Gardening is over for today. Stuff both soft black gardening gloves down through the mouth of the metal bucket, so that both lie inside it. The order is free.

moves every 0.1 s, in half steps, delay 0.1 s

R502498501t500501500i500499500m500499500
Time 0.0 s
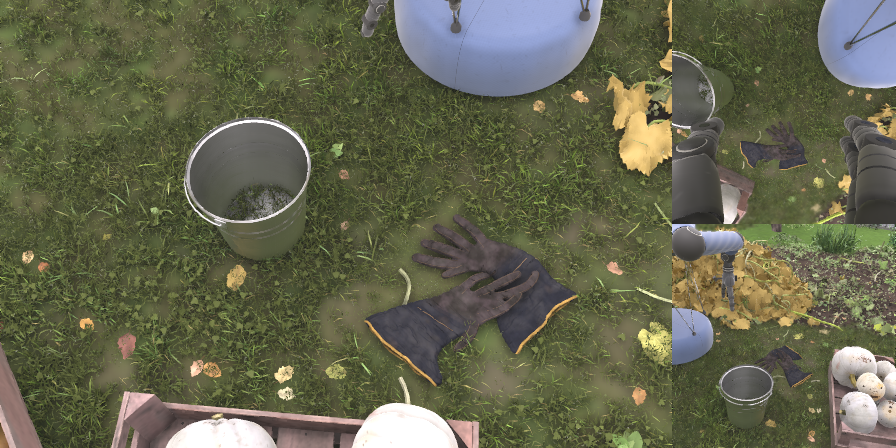C560 R519783528500600501592500539152t500408677i515590678m485590678e415679543

R504502495500498500500t500505500i500495500m500495500
R505510486500494503500e509516492
R508514481502490504500t500504500i500496500m500496500e512514481
R509516479502490504500i500499500m500499500e515506474
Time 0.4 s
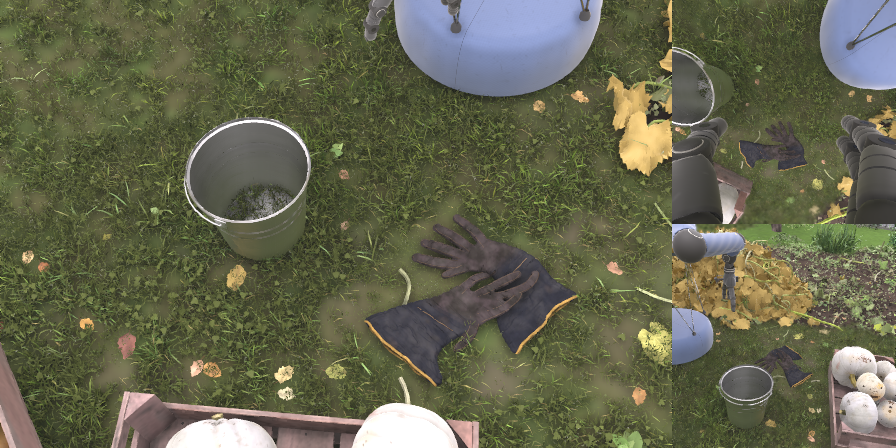C560 R519785526499600501591500542150t500413677i515585678m485585678e416681542

R509516479499490504500t500506502i500496501m500496501e516500472
R507516478499490504500t500499500i500501500m500501500e515498474
R507516478500490503500t500504501i500496501m500496501e517496475
R509518479502490504500t500498499i500501499m500501499e515502474
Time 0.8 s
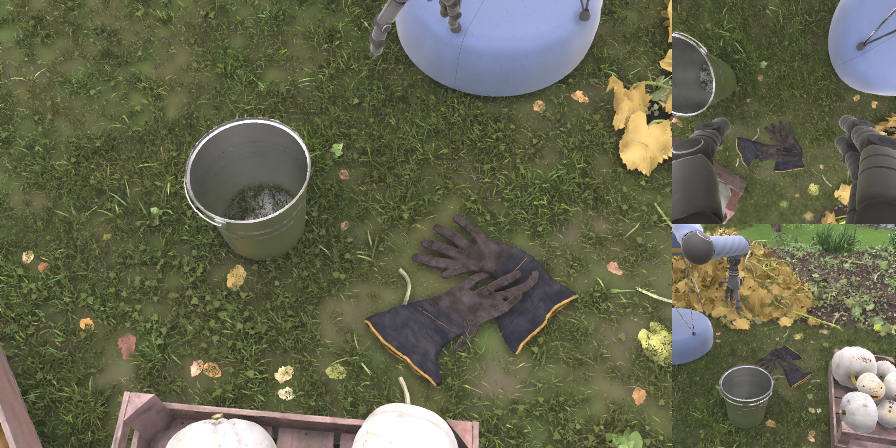C560 R521789521496600502587503549146t500416678i515584679m485584679e420683536

R509518479502490504500t500504501i500497501m500497501e519502472
R511520473502488504500t500507501i500494501m500494501e520502470
R510524467501486506500t500499499i500501499m500501499e527506465
R511528466501484506500e531508463
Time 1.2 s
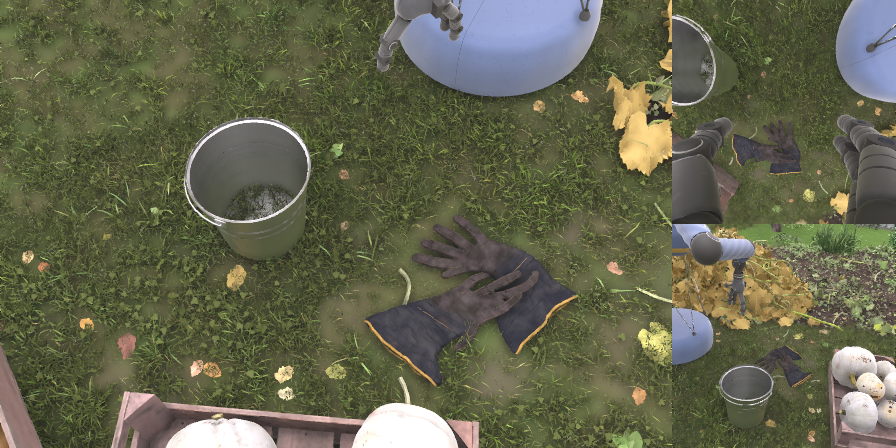C560 R522794515493600503582504556137t500420678i515580680m485580680e425684529

R513528464501484506500e530508465
R514534455502480507500e537512458
R519546443503474510500i500501500m500501500e549518447
R521556433503470510500e563522442
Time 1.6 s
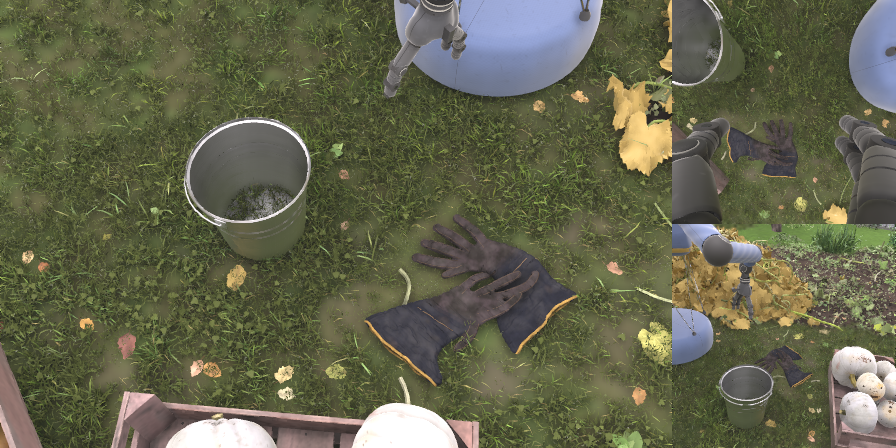C560 R525802506488599504573507568145t500416677i515583678m485583678e432687520

R524560427501468511500e568520439
R525562426503466512500e576512432
R525562426503464512500e585500427
R524560427503464512500e588488426
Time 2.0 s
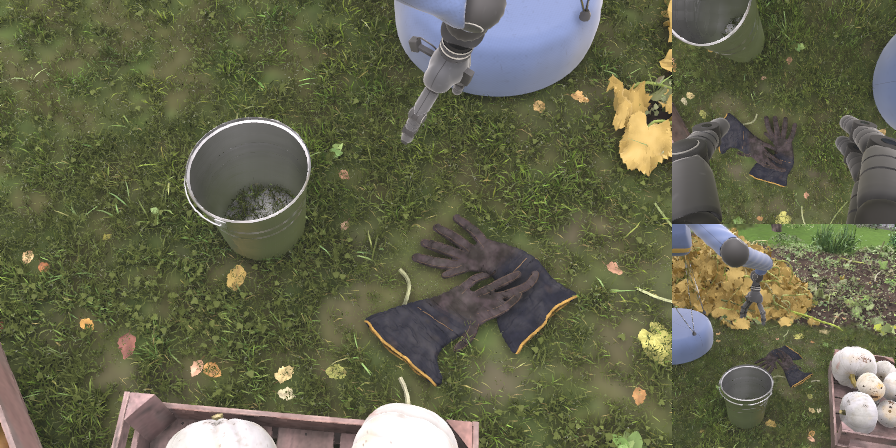C560 R529815490479598503554509584146t500415677i515584678m485584678e447691506

R521556433501466511500e590482430
R522554436501466511500e588490439
R519552439501466511500e581510454
R519552443503464512500e573526468
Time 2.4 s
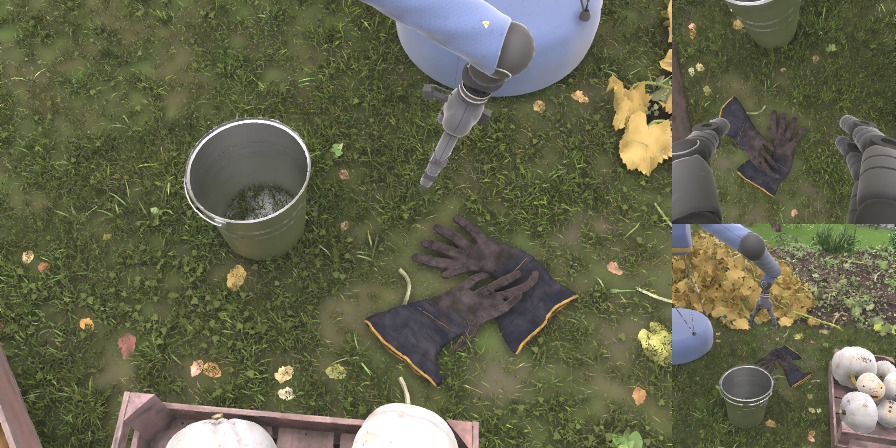C560 R533828475470596500530510595146t500415677i515584678m485584678e466688491

R516552447503464512500e567532476
R516550449501466511500e566532480
R517548452501466511500
R517548455501466511500
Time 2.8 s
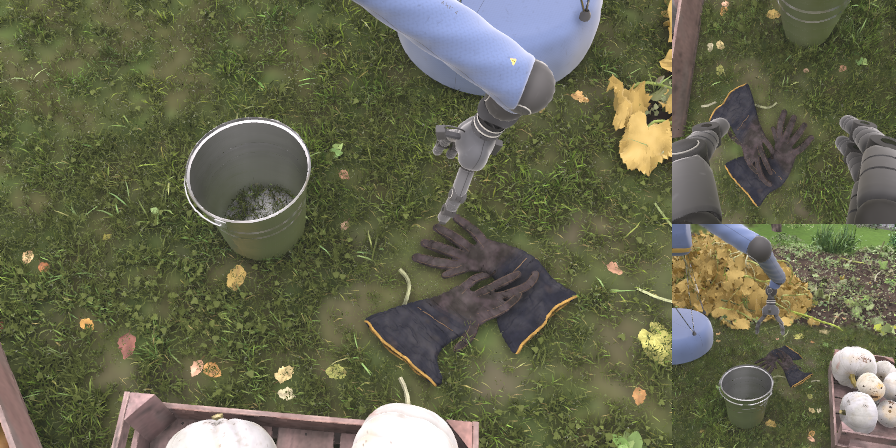C560 R536840463463593494504508600146t500415677i515584678m485584678e481693484

R516552454503468510500
R516558449503470510500
R519568443501474508500
R522578436501476508500
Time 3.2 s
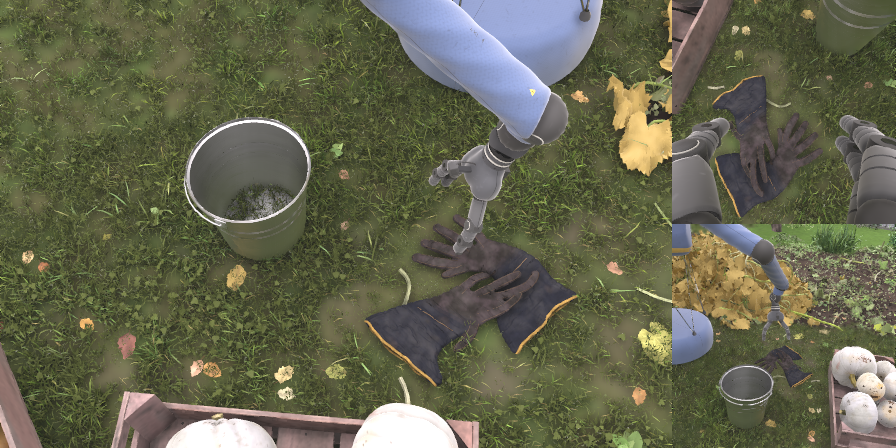C560 R539852452458590488480504598146t500415677i515584678m485584678e495700481

R519580436501476508500
R519584439501472508500e588552505
R519586443501472508500e587554512
R519584446499472507500e585558518
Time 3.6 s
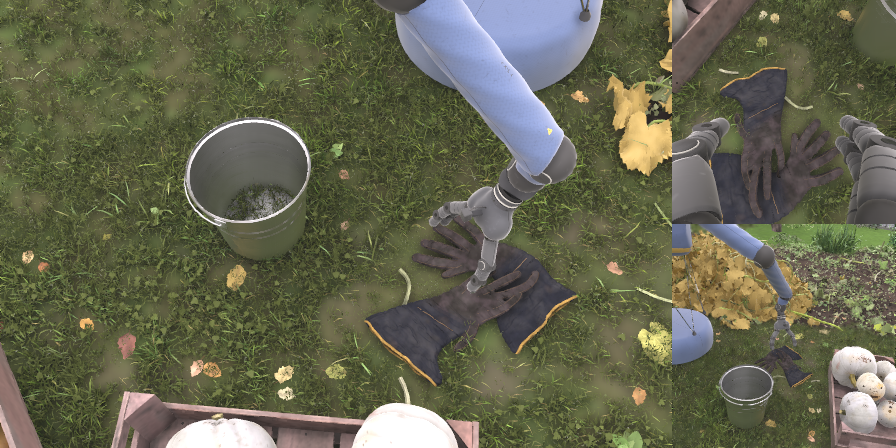C560 R543871438455587482462499593146t500415677i515584678m485584678e513710481

R514578455501472506500
R511564466501474506500
R509544479499482504500
R506528489500490503500
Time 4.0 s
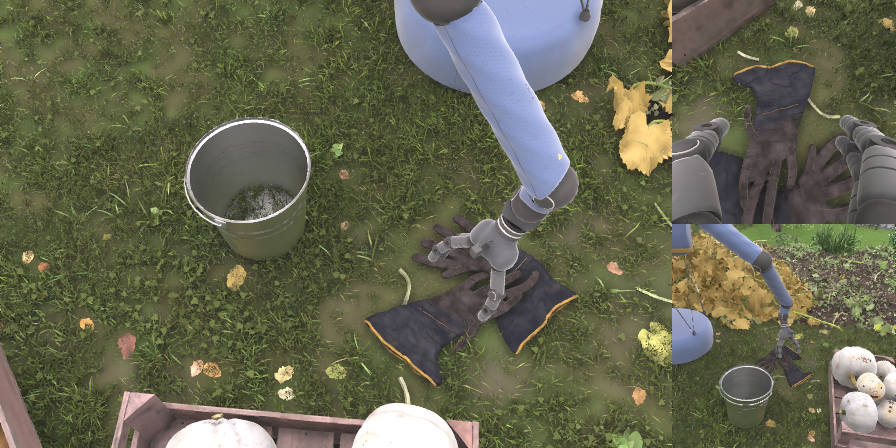C560 R546886428454585476446495584146t500415677i515584678m485584678e530722484

hold
R500500503498498499500
hold
hold
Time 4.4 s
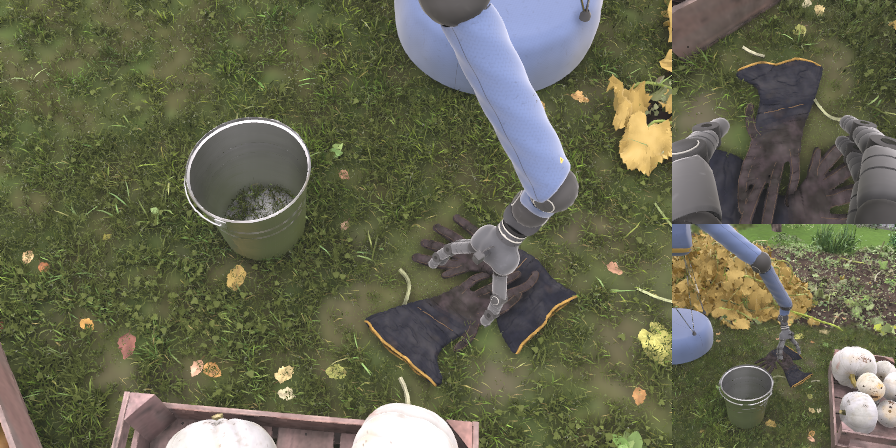C560 R546889427454585474443494582146t500415677i515584678m485584678e534725486

R496514495t500498500i500502500m500502500
R494532488
R493552482t500498500
R494558478
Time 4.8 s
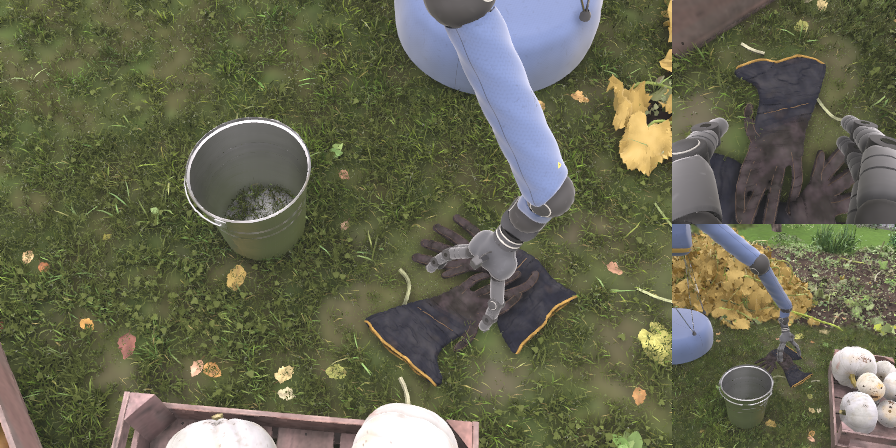C560 R545894425454585474443494582150t500414677i515586678m485586678e536728488

R495554484
R497544490
R499532494
R508522493497498500500
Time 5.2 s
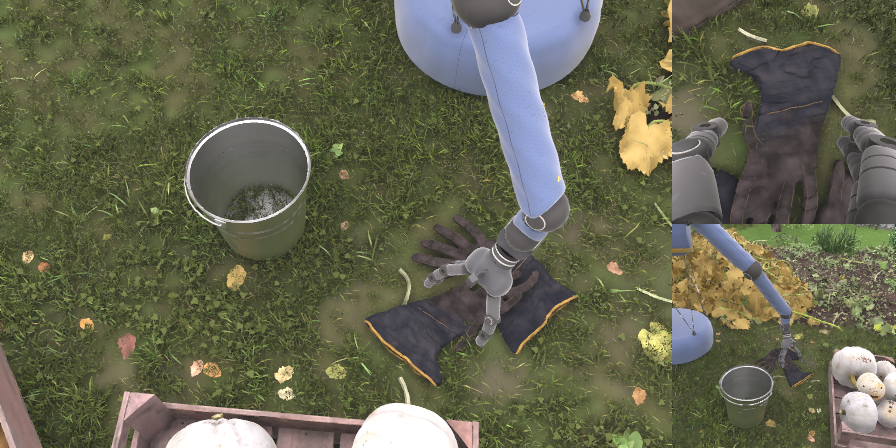C560 R544906422454585475443494582150t500413677i515586678m485586678e550742499

R508516493e576564579
R499518507e551550565
R487514513e511526531
R489508507e484510505
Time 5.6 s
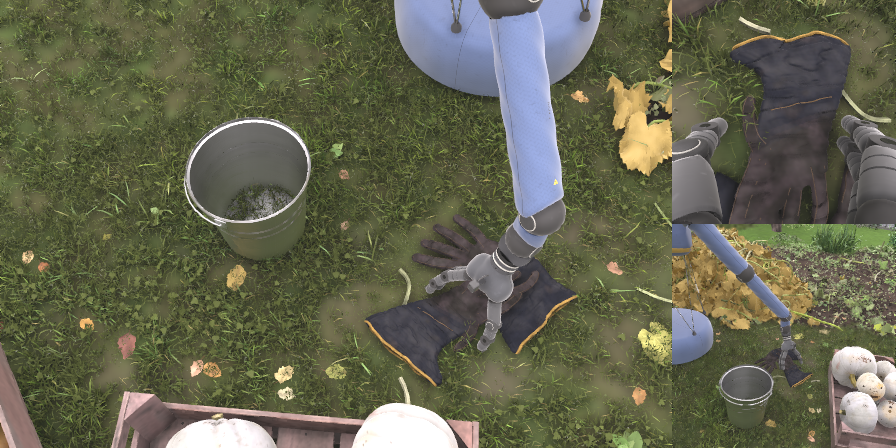C560 R545911422454585474443494582150t500413677i515586678m485586678e562753511

R498506503e474506500
R496506505e473508502
R496500502500502500500e479506504
R495498504e494506505
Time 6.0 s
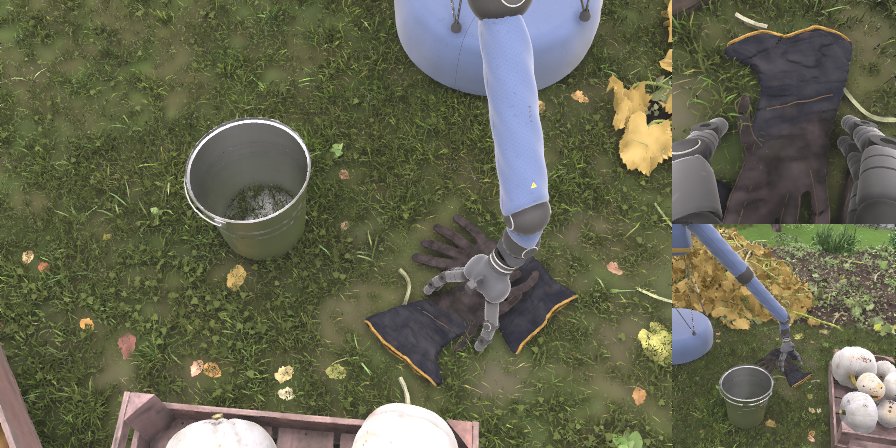C560 R545913421455585473443496582149t500415677i515586678m485587677e558754512

Rm500497501e506504505
hold
Rm500497501
R495500506
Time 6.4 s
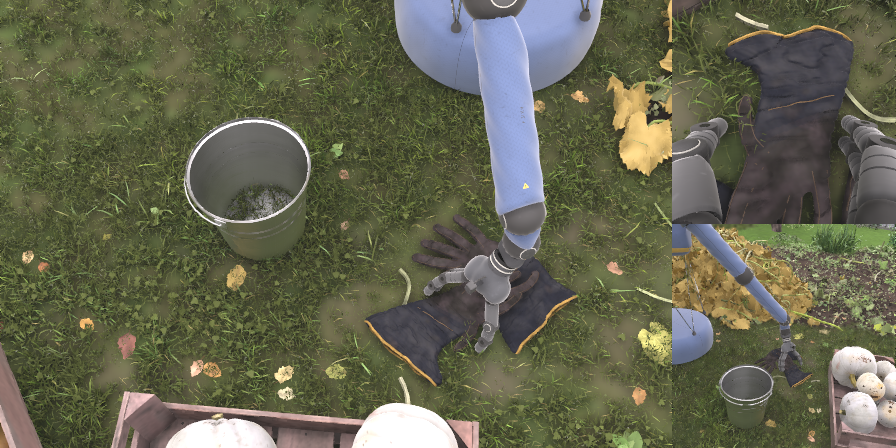C560 R545913421455585473443496582151t500413676i515586678m485587677e555754512

R495504506
R491506511m500494502
Rt500495499m500490504
Rm500489504
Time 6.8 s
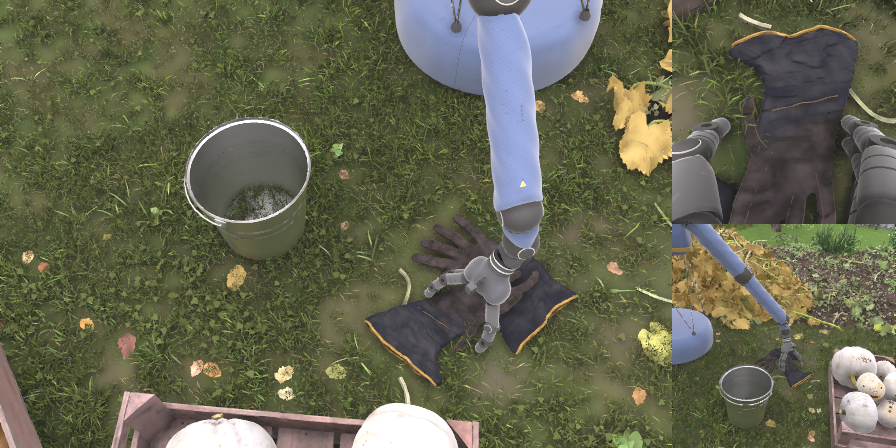C560 R545913420456586472442497582150t500416677i515586678m485592675e558755513

R489506517t500494499m500488505
Rt500493499m500486505
Rm500485506
Rt500498500i500498501m500490504
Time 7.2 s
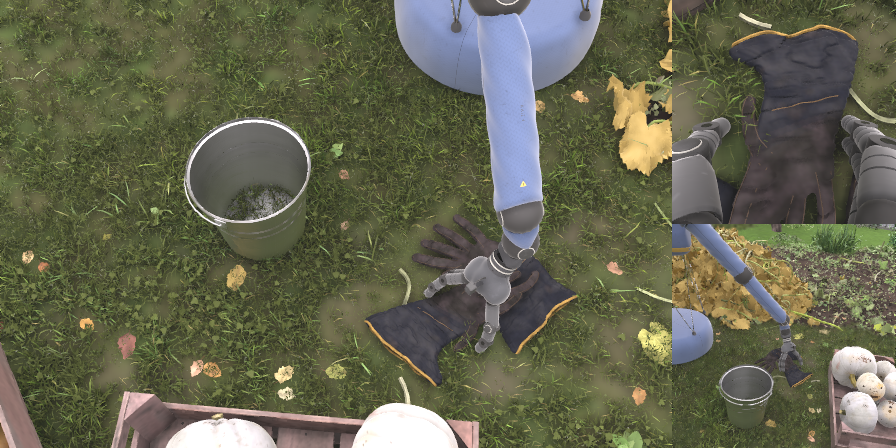C560 R545913420457586472442497582150t500416678i515586678m485592676e558755513

R491504515t500507502i500492502m500486505e483508502
Rt500516503i500485504m500479506e476508502
Rt500524504i500481504m500474507
R491504515504502505500i500484503m500474507
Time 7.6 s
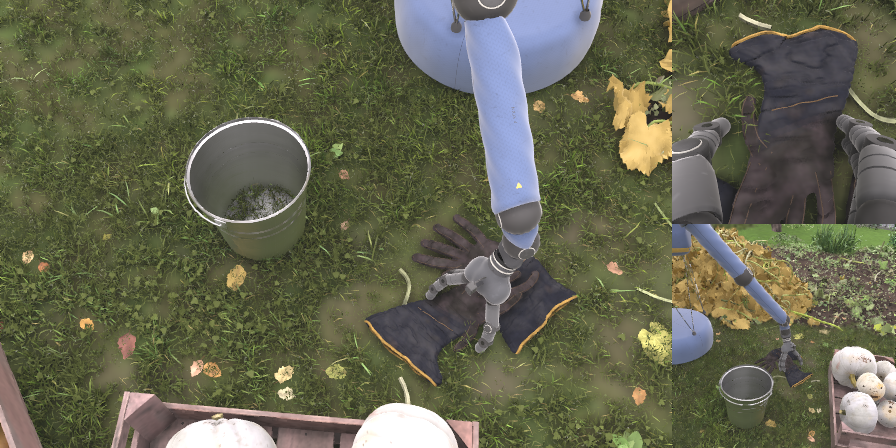C560 R545913420456585472442497582145t500417677i515577680m485592676e551755512

Rt500525504m500473507
Ri500492501m500472507
hold
Rt500526503i500495500
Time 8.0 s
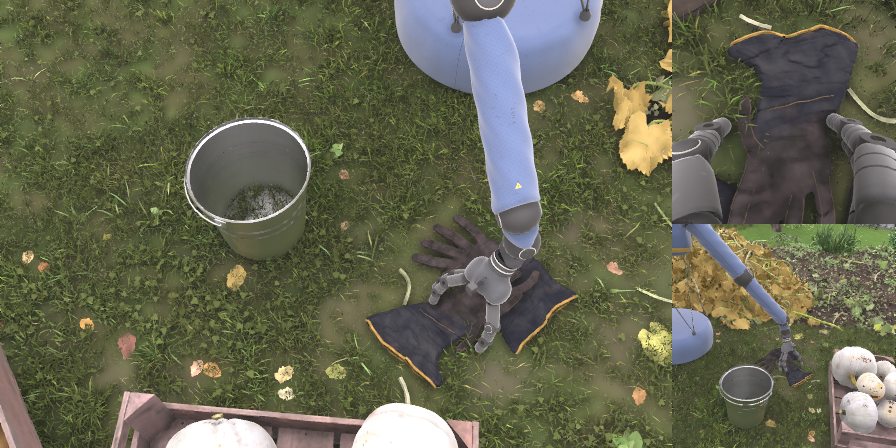C560 R545913420456585472442497582139t500417677i515567682m485591676e550755512

Rt500527503i500495500m500471506
hold
Rt500527503i500495500m500471506
hold
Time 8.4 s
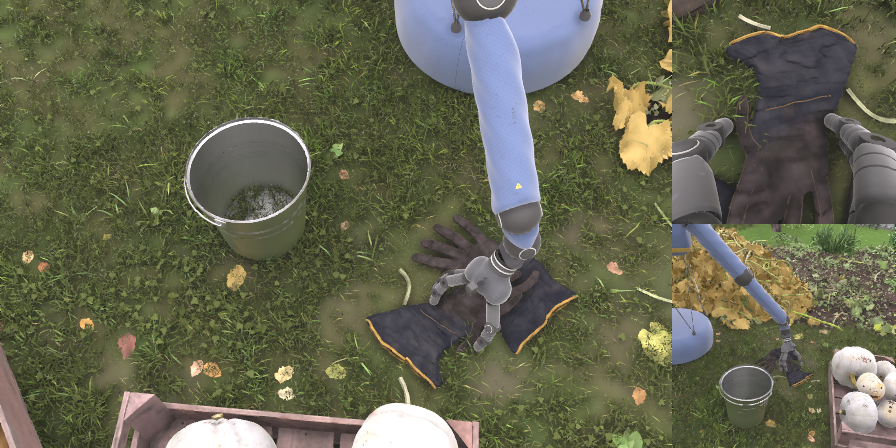C560 R545913420455585472443497582133t500421678i515564682m485588676e551755512

Rt500526502i500495499m500472505
hold
Rt500526501i500495499m500471504
Rt500526501i500495499m500471504
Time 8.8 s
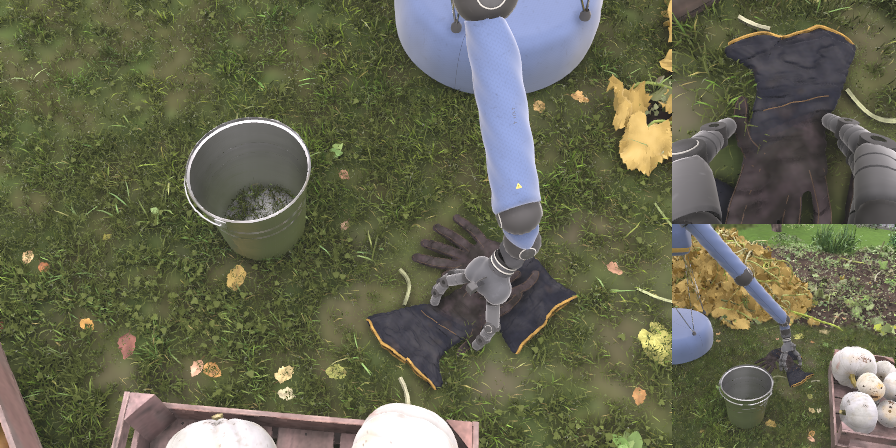C560 R545913420455585472443496582125t500425678i515560681m485585677e551755512

Ri500494500m500471504
Rt500525500i500494499m500471503
Rt500525500i500494499m500470503
hold
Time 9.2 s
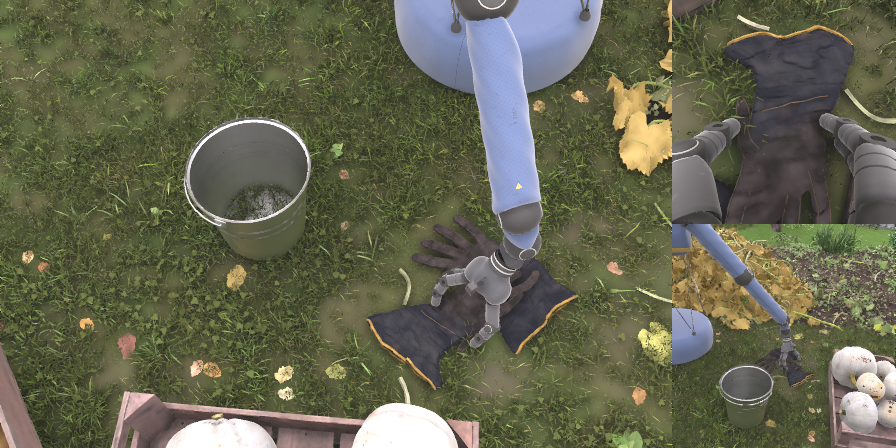C560 R545913420455585473443496582114t500431678i515556680m485580677e552755512

Rt500524499i500493499m500470502
Rt500525499i500493499m500470502
Rt500525499i500492499m500469502
R496506512t500523498i500492498m500469501e497508508
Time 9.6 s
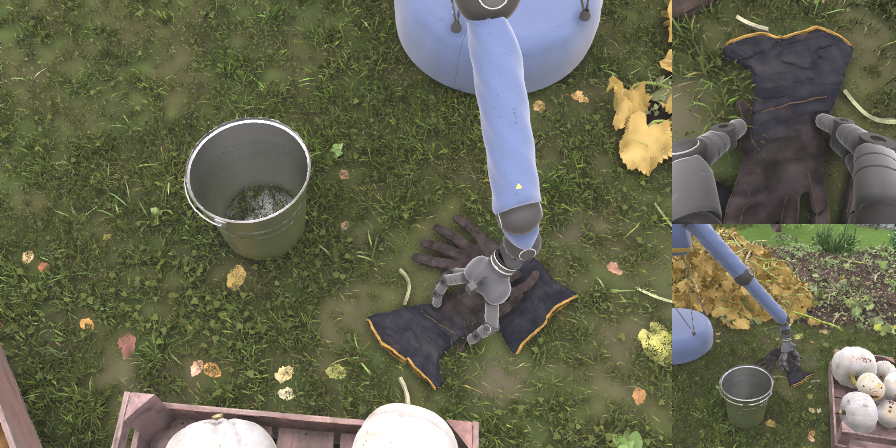C560 R545913421454585473443495582099t500440677i515550679m485574677e552755512

R496504512t500522498i500492499m500469501e488508506
Rt500519498i500492499m500470500e497506508
Rt500520497i500487498m500466499
R502504504t500519496i500485497m500465498
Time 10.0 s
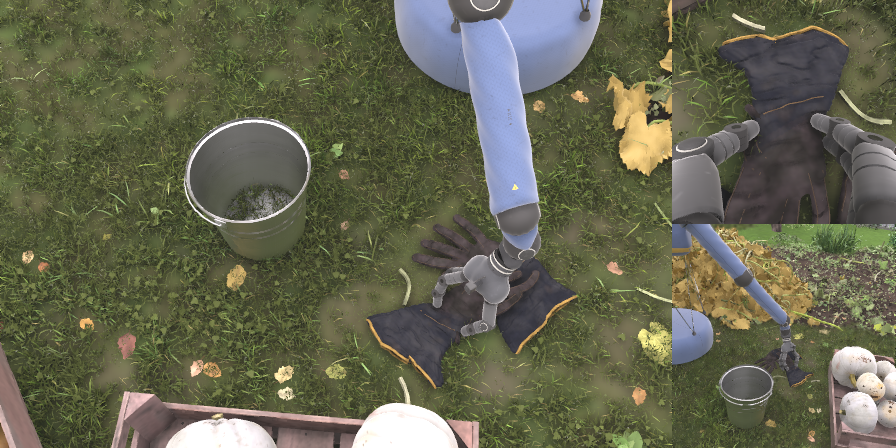C560 R544913422453585475443493582074t500458676i515544678m485563677e549755512

Rt500518496i500485497m500465498
Rt500515496i500486497m500466497
Rt500513497i500488498m500468497
Rt500512497i500489498m500469496
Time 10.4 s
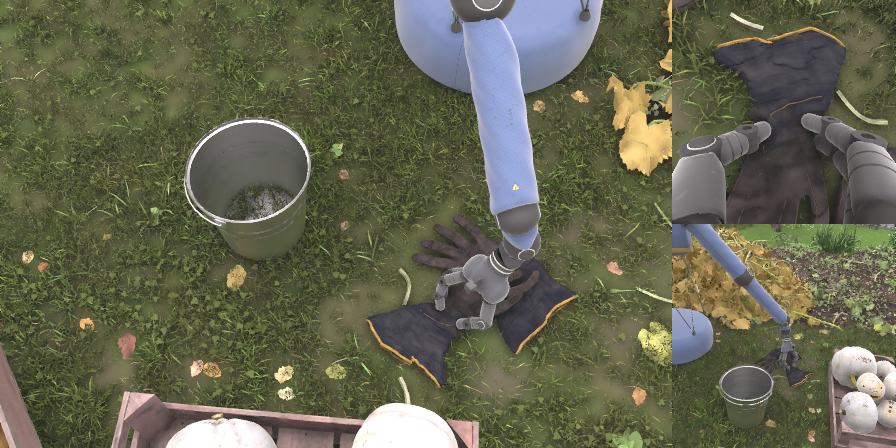C560 R543912422453585476443491582042t500475672i515527675m485551678e551755512

Rt500510498i500493499m500468496
Rt500509498i500494500m500467496
Rt500509498i500495500m500468496
Rt500508498i500496500m500468495
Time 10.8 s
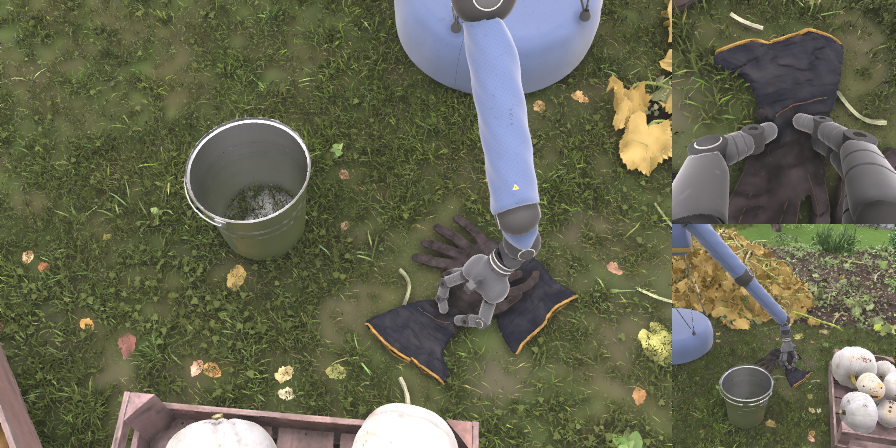C560 R543912422452585476443491582030t500481672i515520674m485547678e551755512

Rt500508498i500496499m500468495
Rt500507498i500496499m500468495
Rt500507498m500467495
Rt500507498i500497500
Rm500467494
Rt500506498i500498500
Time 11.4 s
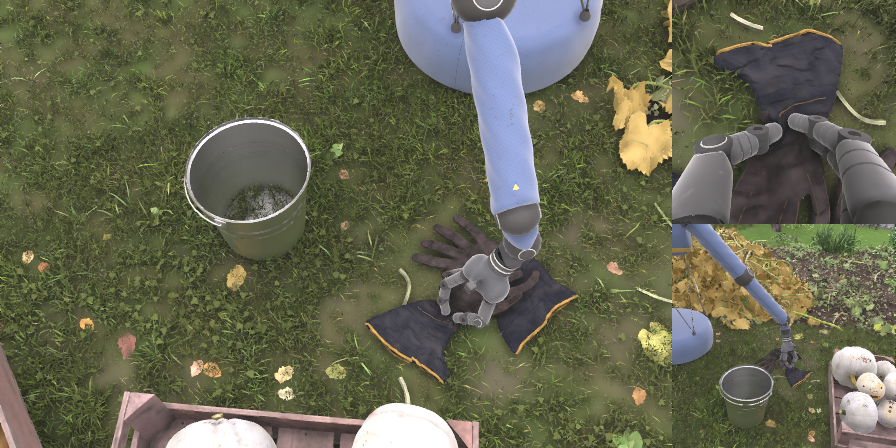C560 R543912422452585476443491582019t500487671i515514674m485543679e551755512

Rt500506498i500497500m500467494
hold
Rm500467493
Rt500505498i500498499m500466493
Rt500505498
Rt500505498
Ri500499500
Rm500467493
hold
Rt500504499i500499500
Rm500467493
hold
Rt500504498i500499500m500466493
Rt500505498
R508498496i500499500
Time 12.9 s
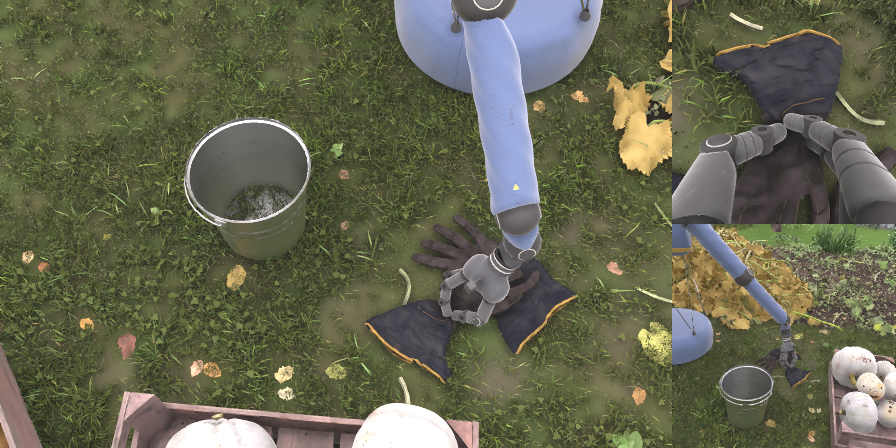C560 R543912422452585477443490582010t500492670i515509673m485540679e551755511

R508482496
R500462500t500506498i500496499m500476493
R496444499495496496500t500508497i500495499m500482494
R493442499497486498500t500507498i500495499m500488497
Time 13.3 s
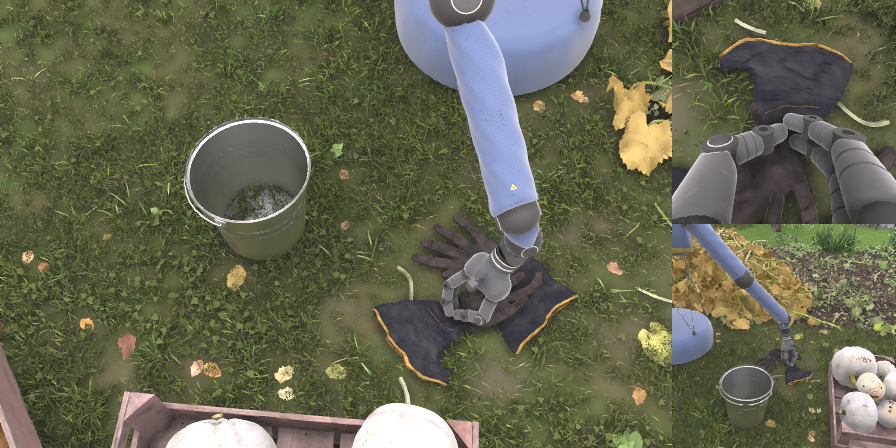C560 R544909422453585474443493582000t500494670i515508673m485514675e537753509

R492450504496476499500t500507498i500494499
R488454506494468501500t500507498i500493499m500494499
R484452508494464501500t500491506i500506504m500506504
R489466507496476499500t500493506i500503504m500503504
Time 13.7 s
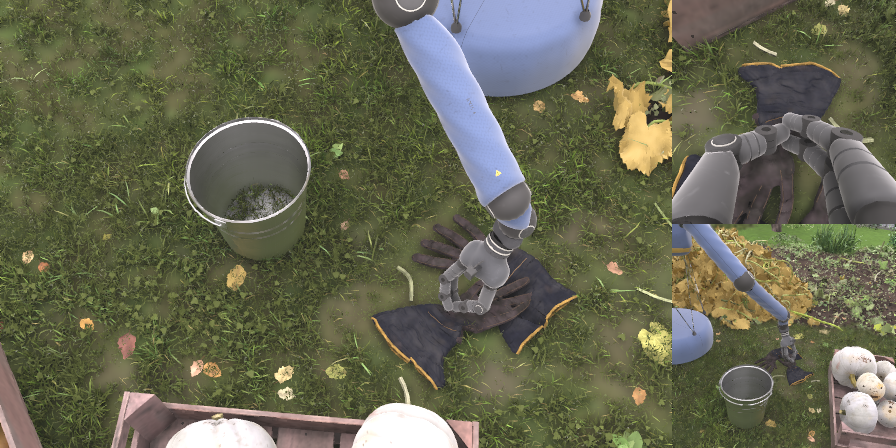C560 R542898422458584464431496572000t500496671i515507674m485507674e513747506

Rt500495505i500501503m500502503
Rt500500502m500498501
Rt500503500i500496500m500496500
Rt500508497i500494498m500494498
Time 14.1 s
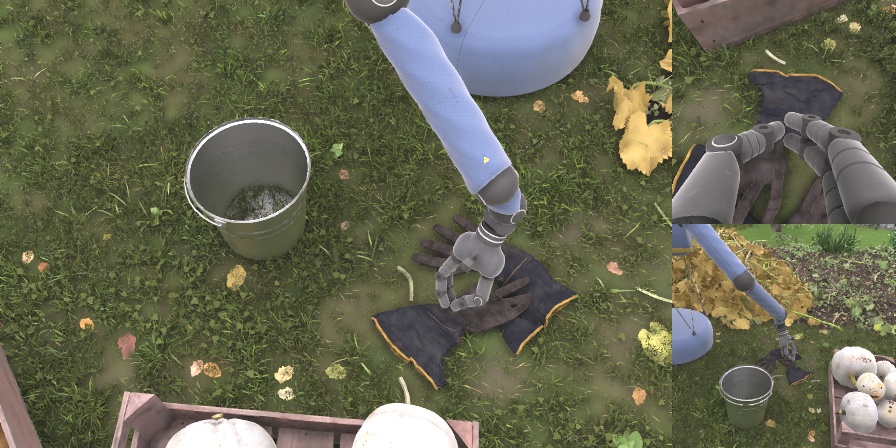C560 R541894422462583459424498565000t500490676i515509678m485510678e503742504

R500496500t500514493i500489495m500490495
R504496498501504498500t500502498i500500499m500500499
R508498496502508497500t500472504i500521503m500523504
R514500495505512496500t500444503i500551503m500554503
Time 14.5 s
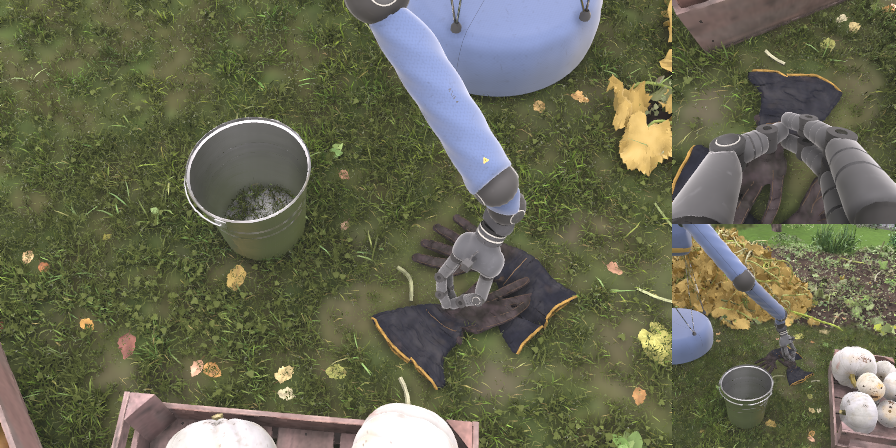C560 R541894422462583460424498565000t500495675i515506677m485506676e504742504

R515500494505514496500t500448503i500557501m500550503
R515500494505514496500m500534499
R515502494506514495500t500482497m500520497
R513500493506516495500t500490498i500508498
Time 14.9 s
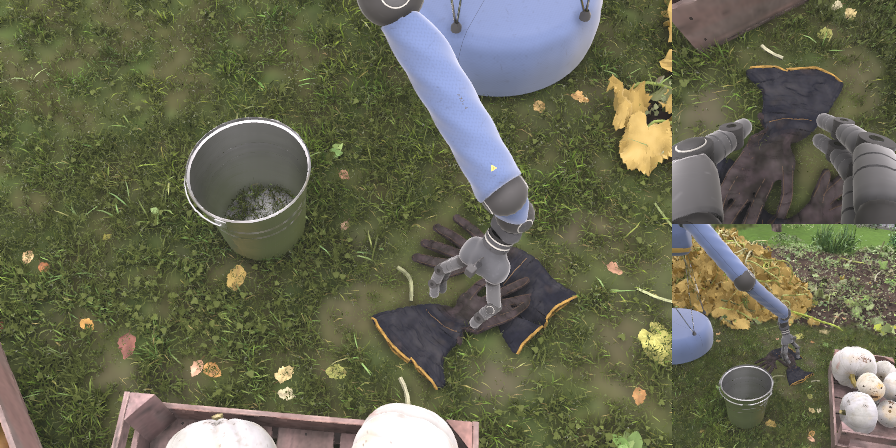C560 R544895421462586466431497572093t500442679i515559680m485555681e510744504

R515500494506516495500
R515500494505514496500
R515500494504514495500
R513500493504514495500
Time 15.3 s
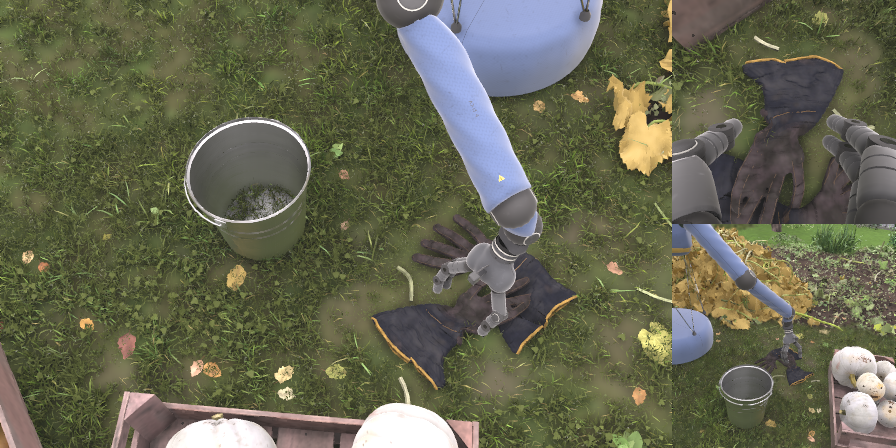C560 R547896419462589475439496579111t500432677i515566678m485566678e519746504

R511500496505512496500
R508498499
R503496500501502498500
hold
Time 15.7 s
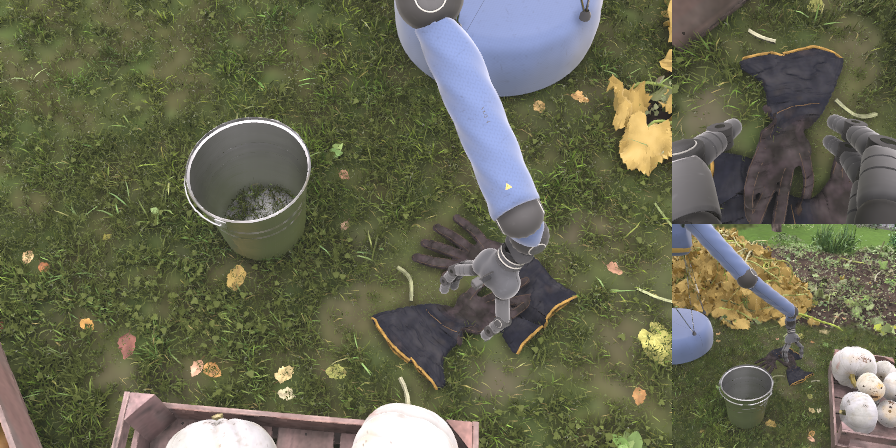C560 R550897418462591481446495584112t500432677i515566678m485566678e526746503

R499496502
hold
R499496502
Re500508500
